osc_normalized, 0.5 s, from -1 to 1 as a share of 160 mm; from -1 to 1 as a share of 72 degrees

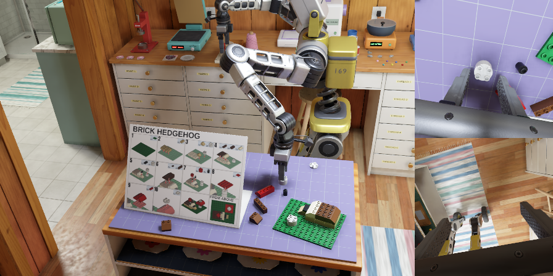R 488 -285 229, 0 0 -100, 0 -100 0, 110. L 114 481 56, 0 0 -100, 7 100 0, 44. Base. Camera 3 1707 1019, 25 -80 -55, -97 -25 -8

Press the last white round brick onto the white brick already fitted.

[0.000, 0.000, 0.000, 0.000, 0.000, 0.000, -1.00, 0.001, -0.003, -0.088, 0.000, 0.000, -0.007, 0.20, 0.000, 0.000, 0.000]
